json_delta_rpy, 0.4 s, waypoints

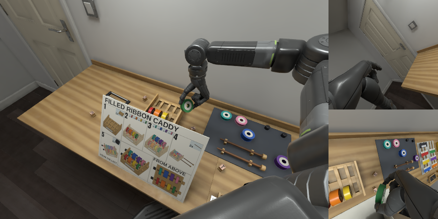R 426 -265 201, -7 55 -83, -24 -82 -52, 33, tips 14 14 124, 15 79 125, 7 45 63, -10 43 56, -22 41 51. L 439 500 335, 57 0 -82, -82 0 -57, 72, tips 15 12 123, 15 -105 124, 6 -44 74, -10 -40 66, -22 -39 60. Base. Head -20 50. Camera 64 -25 671, 60 -22 -77, -34 -94 0

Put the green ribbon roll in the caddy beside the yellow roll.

{"right": {"position": {"x": 40.4, "y": 44.9, "z": -23.8}, "rotation": {"roll": -13.0, "pitch": -23.3, "yaw": 28.9}, "grip": 0.19, "thumb": {"thumb_x": 1.8, "thumb_y": 15.9, "thumb_z": -2.0}, "index": {"index_x": 1.3, "index_y": -15.3, "index_z": -2.0}, "middle": {"middle_x": 0.0, "middle_y": -0.2, "middle_z": 0.4}, "ring": {"ring_x": -0.3, "ring_y": -0.6, "ring_z": 0.0}, "little": {"little_x": 0.7, "little_y": -0.8, "little_z": 0.9}}, "left": {"position": {"x": -0.5, "y": -0.3, "z": 0.5}, "rotation": {"roll": 0.0, "pitch": -0.1, "yaw": 0.0}, "thumb": {"thumb_x": -0.1, "thumb_y": -0.3, "thumb_z": 0.1}, "index": {"index_x": 0.4, "index_y": -0.2, "index_z": 0.5}, "middle": {"middle_x": 0.0, "middle_y": 0.0, "middle_z": -0.1}, "ring": {"ring_x": 0.0, "ring_y": -0.1, "ring_z": -0.1}, "little": {"little_x": 0.2, "little_y": 0.0, "little_z": -0.2}}, "base": {"forward": 0.0, "left": 0.2, "turn_left": 0.0}}
